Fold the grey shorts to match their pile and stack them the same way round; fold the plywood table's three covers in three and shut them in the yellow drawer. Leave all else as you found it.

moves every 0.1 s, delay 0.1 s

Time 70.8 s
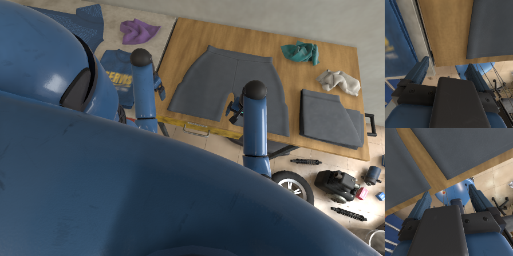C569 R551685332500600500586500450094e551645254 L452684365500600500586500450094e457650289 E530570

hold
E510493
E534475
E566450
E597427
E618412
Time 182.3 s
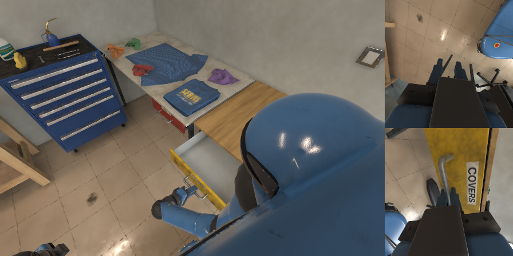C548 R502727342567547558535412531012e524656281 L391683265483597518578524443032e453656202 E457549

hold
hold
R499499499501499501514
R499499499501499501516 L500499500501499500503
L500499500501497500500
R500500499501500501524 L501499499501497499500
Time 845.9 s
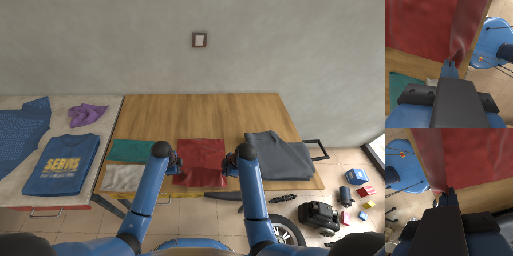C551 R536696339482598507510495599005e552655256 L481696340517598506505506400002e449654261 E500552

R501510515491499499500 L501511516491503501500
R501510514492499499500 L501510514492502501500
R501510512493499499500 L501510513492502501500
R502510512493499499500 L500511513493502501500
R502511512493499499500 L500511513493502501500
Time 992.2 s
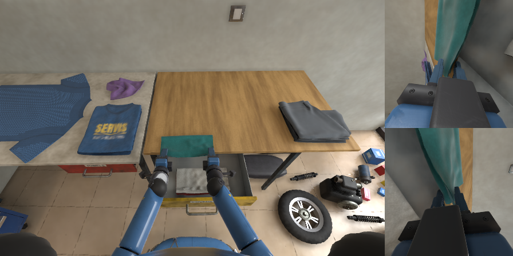C551 R522694367500538593499407538028e554655242 L464695366499537593500593463028e442655237 E500552

R500498499500500500490 L500498499
R500498499500500500493 L500497500500500500490
R500498498 L500498500501500500490
R500497499501500500494 L501497501501500500494
R500498500500500500494 L500497501500500500494
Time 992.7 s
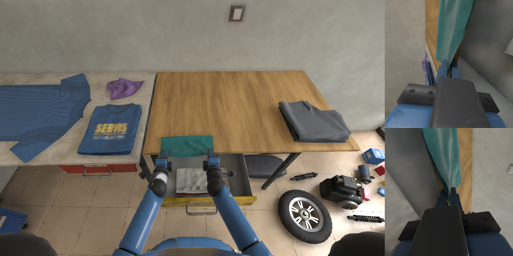C551 R522693366500537593499407537008e555655241 L464694365499538593500593462007e442655236 E500552

R500498500 L500498501
L500499500
hold
hold
hold
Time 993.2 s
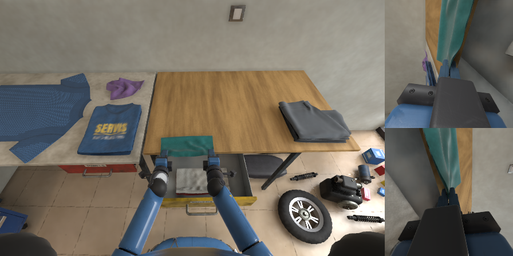C551 R522693366500538593499407538007e555655240 L464693365499538593500593462006e442655235 E500552

hold
hold
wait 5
R500498500 L500498500
R500495500499500501500 L500495500498500500500
R500492500497500500500 L500492500497500500500
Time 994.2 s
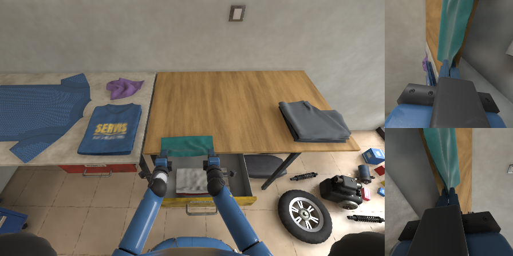C551 R522692366500538593499407538007e555655240 L464692365499538593500593462006e442655235 E500552

R500489500495500500500 L500489500496500500500
R500487500494500500500 L499487500494500500500
R500485501494500500500 L500485501493500500500
R500484501493500500500 L500484501493500500500
R500485500493500500500 L500485500493500500500
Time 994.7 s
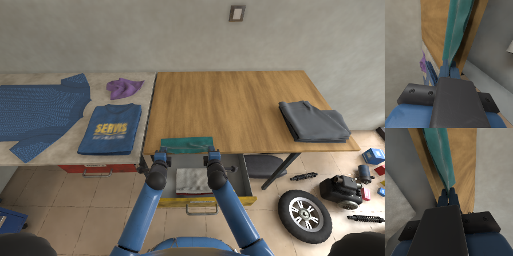C551 R522684366499548588500412548007e554655242 L463685365499549587501587451006e442655237 E500552

R500486500493500500500 L501485500493500500500
R500486500493500500500 L501486500494500500500
R501487500494500500500 L500487500494500500500
R502488499494500500500 L501487500494500500500
R502487499493500500500 L503487499494500500500
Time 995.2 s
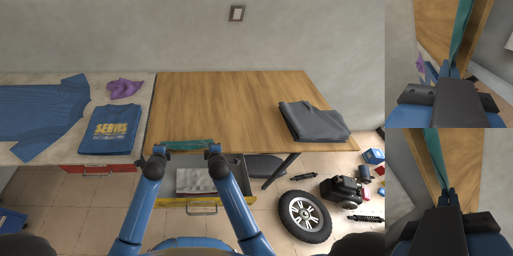C551 R522678366499558581499419558007e553655245 L464678365499558581500581442006e443655240 E500552

R503486499493500500500 L504487498493500500500
R504487498493500500500 L504487498493500500500
R505488497494500500500 L505488498493500500500
R506489497494501500500 L505489498493500500500
R506491497493501500500 L505491497494500500500
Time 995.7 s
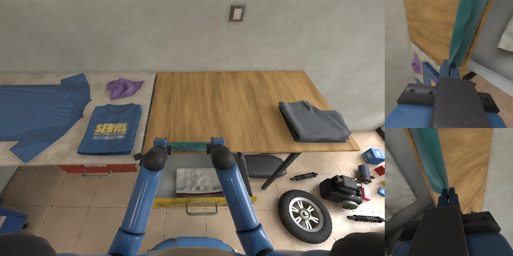C551 R525670365499569573500427569007e551655251 L466670364499569572500572431006e445655249 E500552

R505493498494500500500 L506493497494500500500
R506496497494500500500 L506496497494500500500
R507498496495500500500 L506498497495500500500
R507500496495500500500 L507500496495500500500
R508502495495500500500 L509502495495500500500
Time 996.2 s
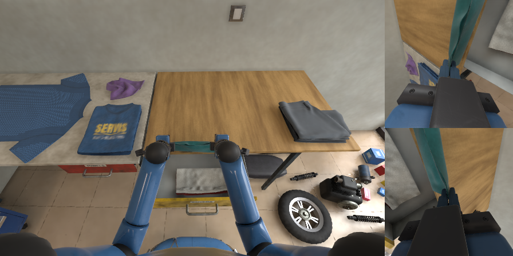C551 R528668363499576565500435576007e550655255 L470668362499576565500565424006e447655254 E500552

R509503495496500500500 L509503494495500500500
R510504494496500499500 L509504494495500500500
R510504494496500499500 L510504494496500500500
R510505494496500500500 L510505495496500500500
R509506495496500500500 L509506495496500500500
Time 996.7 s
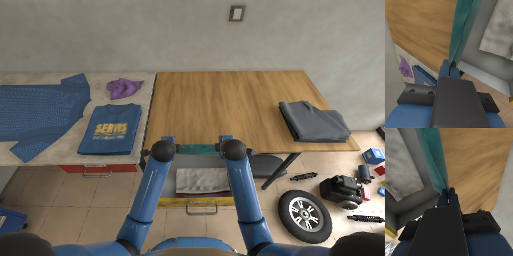C551 R533670360500581559499441581007e550655254 L475670359499581559501559419006e448655256 E500552

R508506496496500500500 L509506495497500499500
R507506496497501500500 L507506496497500499500
R507507497497501500500 L506507497497501500500
R506508497497500500500 L506508498497501500500
R506510498497500500500 L506510498497500500500
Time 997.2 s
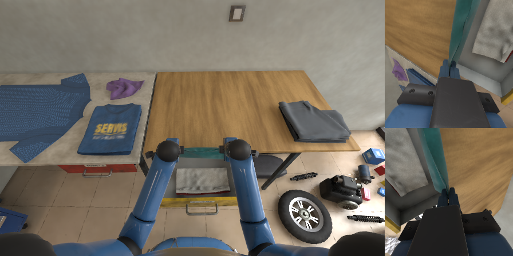C551 R538674358500585553500447585007e551655254 L479675357500585553500553415006e450654258 E500552

R506512498497500500500 L506511498497500500500
R505512499498500500500 L505512499498500500500
R505513499498500500500 L505513499498500500500
R505513499498500500500 L504514499498500500500
R504513499498500500500 L504513499498500500500
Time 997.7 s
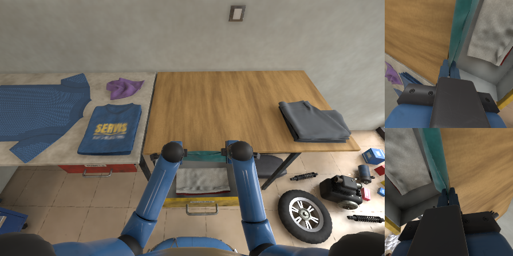C551 R541682357500587549500451587007e551655253 L482682356500587549500549413006e450654258 E500552

R503513500498500500500 L503513500498500500500
R502513501 L502512501
R501512501499500500500 L501512501499500500500
R500511501 L500511501499500500500
R500511501499500500500 L499511501499500500500
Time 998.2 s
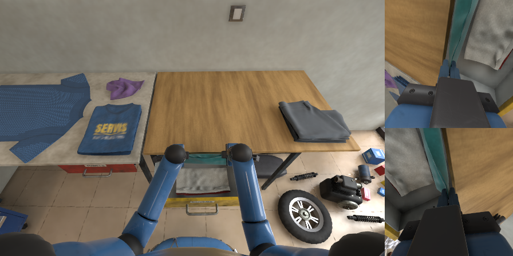C551 R542688358500588547500453588007e551655253 L483689356500588547500547412006e450654258 E500552

R500511501 L500511501
R500510502 L500510501499500500500
R500509501 L500509501
R500508499499500500500 L500509500
R500508498 L500508498499500500500
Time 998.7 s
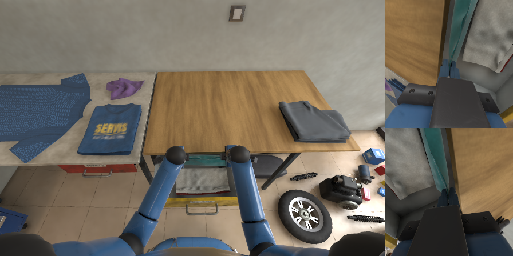C551 R541695358500589545500455589007e551655253 L483695357500589545500545411006e450654258 E500552

R500508496499500500500 L500508496
R500507494 L500507495
R500507494499500500500 L500507493499500500500
R500507493 L500506493
R500507493499500500500 L500507493499500500500
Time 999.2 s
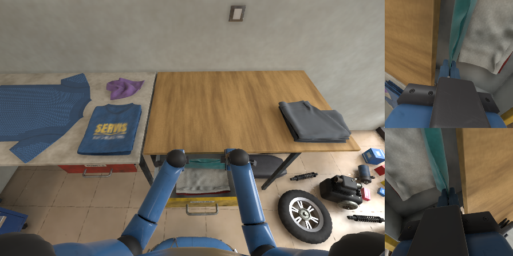C551 R542699356500590544500456590007e552655252 L483699355500590544500544410006e450654257 E500552

R500506493498500500500 L500507493498500500500
R500507493498500500500 L500507492498500500500
R500508493498500500500 L500507492498500500500
R500507492497500500500 L500507492497500500500
R500507491496500500500 L500507492496500500500
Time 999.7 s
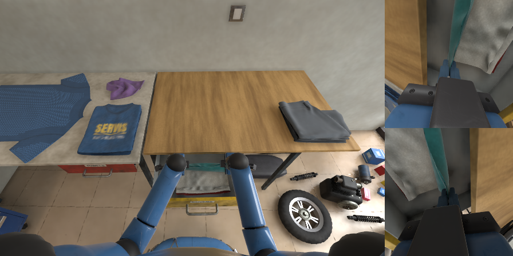C551 R542703351500592540500460592007e552655249 L483703350500592540500540408006e449655255 E500552

R500507491496500500500 L500508492496500500500
R500507491496500500500 L500508491496500500500
R500507491496500500500 L500507491496500500500
R500507491496500500500 L500507491496500500500
R500507491496500500500 L500507491496500500500
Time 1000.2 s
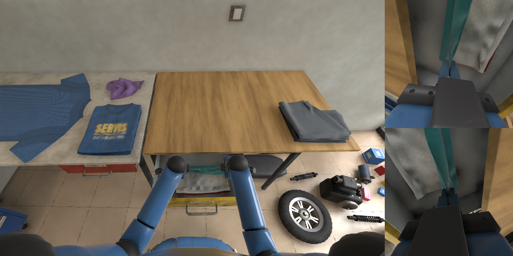C551 R542707347500594534500466594007e552655248 L483707346500594534500534406006e449655254 E500552

R500507491496500500500 L500507491496500500500
R500507491496500500500 L500507491496500500500
R500507491496500500500 L500507490495500500500
R500507491495500500500 L500507490495500500500
R500507491495500500500 L500506492496500500500
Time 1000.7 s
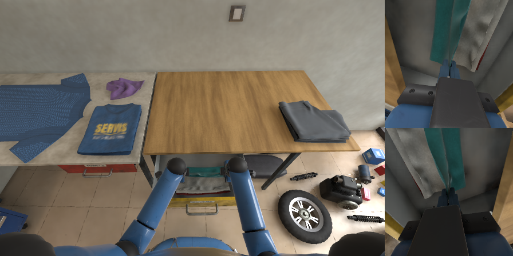C551 R542711341500597525499475597007e552655247 L483712340500597525501525403006e448655254 E500552

R500506492495500500500 L500506492495500500500
R500506492495500500500 L500506492495500500500
R500505493495500500500 L500505493495500500500
R500505494495500500500 L500505493495500500500
R500506494495500499500 L500506494495500500500
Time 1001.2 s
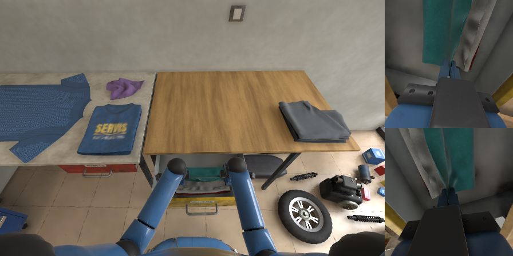C551 R541715337500599517499483599007e552655248 L483715336500599517501517401006e449655254 E500552

R500505494494500499500 L500506494494500500500
R500504494494500500500 L500504494494500499500
R500504495495500500500 L500504495495500499500
R500503496497500500500 L500503496496500500500
R500502497498500500500 L500502497
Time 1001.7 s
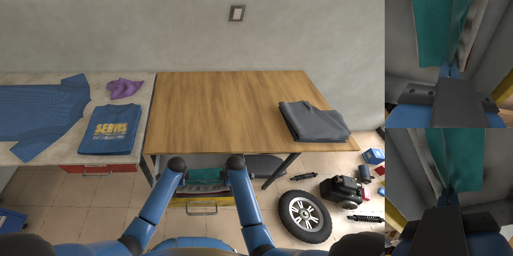C551 R541717334500600507499493600007e552655251 L483718333500600507501507400006e450654256 E500552

hold
hold
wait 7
R500500500499500500506 L500500500499500500507
R500500500499500500519 L500500500498500500520
R500500499498500500500 L500499500498500500500
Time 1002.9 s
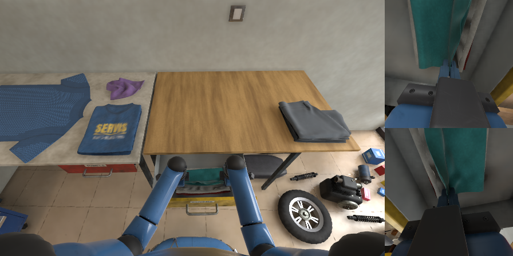C551 R541718334500600505499495600007e552655252 L483718333500600505501505400006e450654257 E500552

R500500498497500500500 L500499499497500500500
R500500498496500500500 L500499498496500500500
R500500497495500500500 L500500497496500500500
R500499495494500500500 L500500494494500500500
R500499493493500500500 L500500492493500500500
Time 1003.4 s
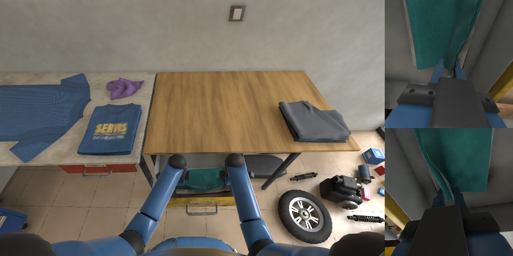C551 R542718332500600496499504600026e551655255 L483718331500600496501496400026e451654260 E500552

R500500491493500500500 L500500492492500500500
R500501491492500500500 L500500491492500500500
R500500491492500500500 L500500491492500500500
R500499491492500500500 L500500490492500500500
R500500491493500500500 L500500491493500500500
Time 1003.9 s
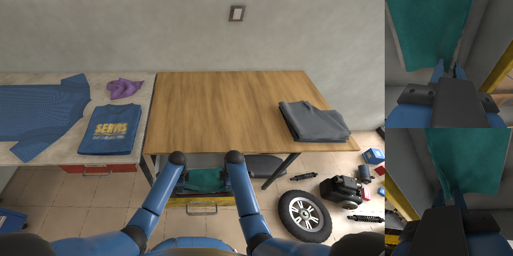C551 R542718327500598481499519598026e551654259 L483718326500598481501481402026e452653264 E500552

R500500493494500500500 L500500493494500500500
R500500495496500500500 L500500495496500500500
R500499497498500500500 L500499497498500500500
R500497498 L500497499
R500495501501500500500 L500495501501500500500
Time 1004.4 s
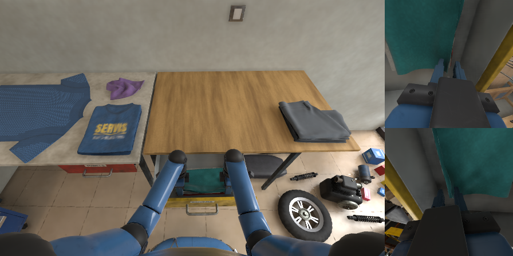C551 R542718325500597475499525597026e551654260 L483718324500597475501475403026e453653265 E500552

R500491503503500500500 L500491502503500500500
R500487504504500500500 L501487503504500500500
R500484504505500500500 L501484504505500500500
R500483504505500500500 L500483504505500500500
R500483503506500500500 L499483504506500500500
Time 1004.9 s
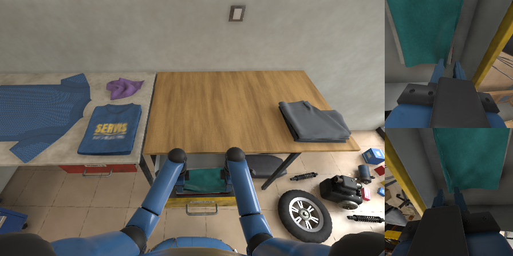C551 R542711327500598482499518598026e551654258 L484711325500598482501482402026e452653263 E500552

R500484502506500500495 L499484503506500500500
R500485501506500500500 L498484502506500500500
R501485500507500500489 L496483503507500500500
R502485499508500500500 L494482504509500500500
R502485499508500500495 L493482504509500500500
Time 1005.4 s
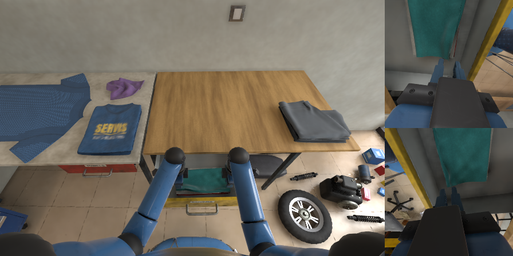C551 R542702327500600494499506600015e552655253 L482702327500600495501495400026e450654258 E500552

R502485498508500500500 L491482505510500501500
R503485498509500500497 L490482505511500501500
R503486499509500500500 L490482505510500500500
R504488498509500500495 L489482506510500500500
R504491498509500500500 L489483506510500500500
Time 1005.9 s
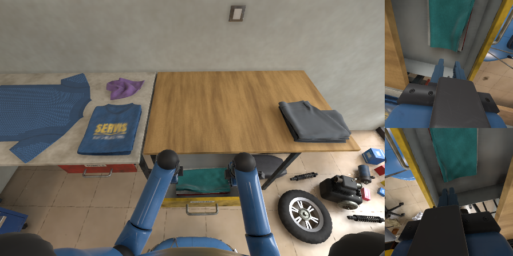C551 R544694327500599513499487599000e553655242 L476691330500599516501516401026e446655250 E500552

R504492497509500500500 L489484505509500500500
R505494496509500500500 L487486504509500501500
R505496493509500500500 L486486505509500500500
R505496490509500500500 L484486504508500500500
R505496488509500500500 L482485503509500500500
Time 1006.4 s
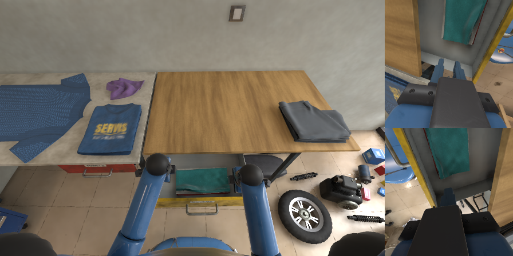C551 R546690323500595530499470595000e554653228 L469682333500595533501533405026e444655243 E500552

R505497487509500500500 L482487502508500500500
R504497487508500500500 L484489502507500501500
R503498490505500500500 L489492502505500501500
R502499494503500500500 L493495502503500500500
R501500497502500500500 L496498501
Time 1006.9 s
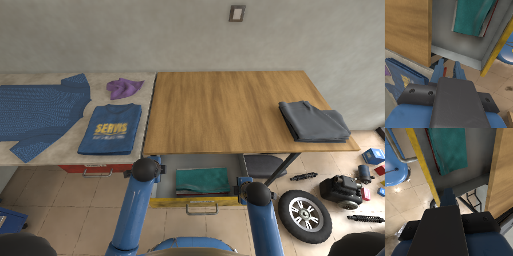C551 R548689318500591542499458591000e555650215 L461677334500590543500543410026e442655238 E500552

R501500499
hold
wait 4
R500501500 L500499500
hold
hold
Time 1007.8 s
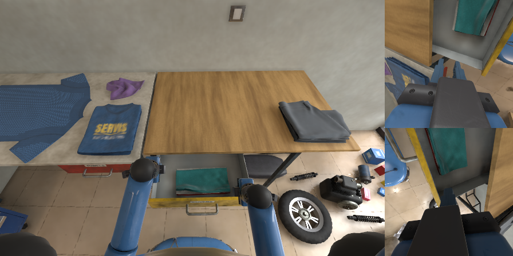C551 R549689317500591542499458591000e555649214 L461677334500590543500543410026e442655237 E500552

L500500500
hold
L501501500500500500494
L503503501499500500500
L507506502498500500489
L511509503496500500500
L514512503494500500488
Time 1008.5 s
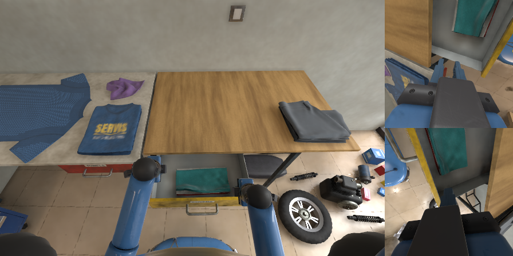C551 R549689317500591542499458591000e555649214 L462678335500591542500542409022e443655239 E500552

L516514504494500500500
L517516505493500500500
L517517505493500500500
L516517504493500500490
L515516503494500500500
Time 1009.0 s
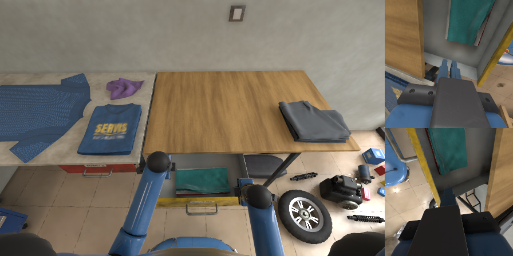C551 R549689317500591542499458591000e555649214 L471687337500595531500531405010e445655248 E500552

L513515502495500499500
L512516502495500499500
L511517501495500500500
L511518501495500500500
L511519501495500500500
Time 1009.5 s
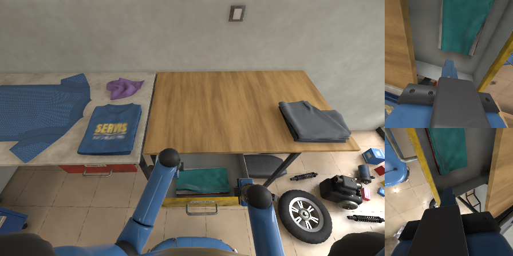C551 R549689317500591542499458591000e555649214 L479696338500598520501520402000e448655255 E500552

L511519502495500500500
L510518501496500499500
L509517501496500499500
L508516501496500500500
L507514500497500500500
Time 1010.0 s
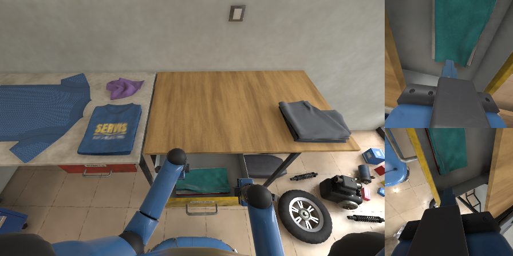C551 R549689317500591542499458591000e555649214 L484707339500599511501511401000e451654260 E500552

L506510500498500500500
L504507500
L502504500
hold
hold
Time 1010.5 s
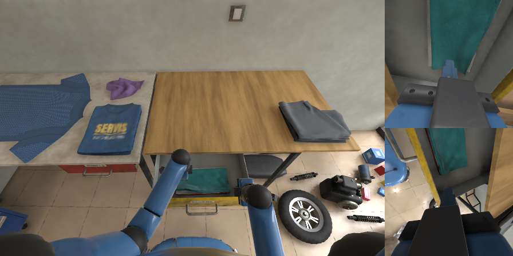C551 R549689317500591542499458591000e555649214 L487712339500600508501508400000e453653263 E500552

L500502500499500500500
L500505499
L500508498
L500511498499500500500
L500513497
